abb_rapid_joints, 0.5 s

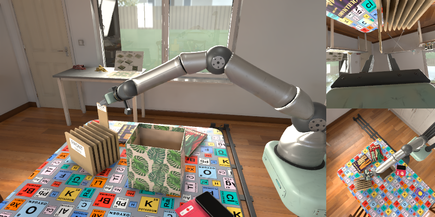R joints 7 56 0 62 -78 21 -90, 875 -172 324, 75 -44 -50, 50 87 0, 40. Torso joints 584. Base. Camera 462 686 691, 13 -90 -40, -99 -15 0
MoveAbsJ [6.6,55.7,0.2,61.8,-78.3,20.9,-90.4], vmax, fine, tool0;
g_MoveTo 40.0;
Set_torso [584.1];
Set_base [0.0,0.0,0.0];

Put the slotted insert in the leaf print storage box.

MoveAbsJ [10.4,68.5,6.8,44.0,-72.2,23.2,-103.8], vmax, fine, tool0;
g_MoveTo 30.0;
